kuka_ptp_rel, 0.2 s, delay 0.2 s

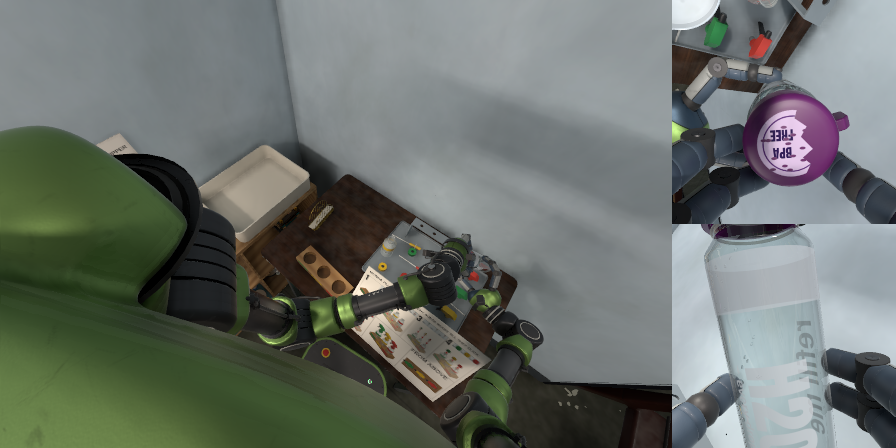R joints 24 5 67 78 -84 -62, 586 -201 290, 78 56 26, 27 -70 66, 49, tips 0 -34 145, 12 31 146, -12 32 146. L joints -47 4 105 -51 -51 -98, 535 -153 372, 54 -44 -72, 84 29 45, 35, tips 0 30 144, 12 -30 146, -12 -14 145. Torso joints 803. Base. Camera 92 32 1043, 45 26 -86, 50 -87 0

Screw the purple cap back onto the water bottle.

R: GRIP(34.0)
L: PTP_REL {A1 0.43, A2 -0.37, A3 0.18, A4 0.64, A5 0.69, A6 -0.50}
L: GRIP(53.5)
L: SET_thumb({thumb_x 0.0, thumb_y 9.0, thumb_z 0.2})
L: SET_index({index_x 0.0, index_y -7.6, index_z 0.1})
L: SET_middle({middle_x 0.0, middle_y -16.2, middle_z 0.9})
